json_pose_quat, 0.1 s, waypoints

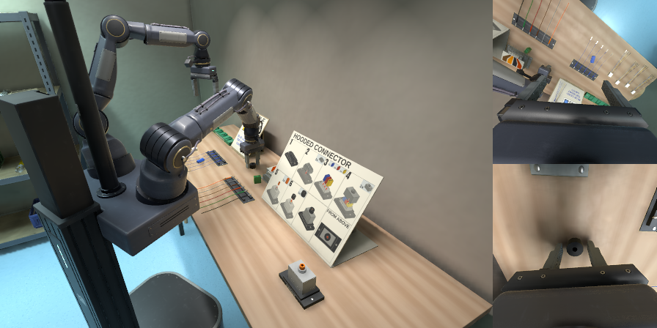R 624 -95 19, 0 0 -100, -93 36 0, 48. L 511 63 368, 0 0 -100, 0 100 0, 110. Base. Camera -399 -830 669, 71 54 -46, 59 -81 -4
{"right": {"position": [0.624, -0.095, 0.019], "rotation": [0.001, 0.566, -0.824, 0.000], "gripper": 0.048}, "left": {"position": [0.511, 0.063, 0.368], "rotation": [0.001, 0.000, -1.000, 0.000], "gripper": 0.110}, "base": [0.000, 0.000, 0.000]}

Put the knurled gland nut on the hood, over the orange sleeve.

{"right": {"rotation": [0.000, 0.566, -0.824, 0.001], "gripper": 0.011}, "left": {"position": [0.510, 0.063, 0.369], "rotation": [0.000, 0.000, -1.000, 0.000]}, "base": [0.001, 0.000, 0.001]}
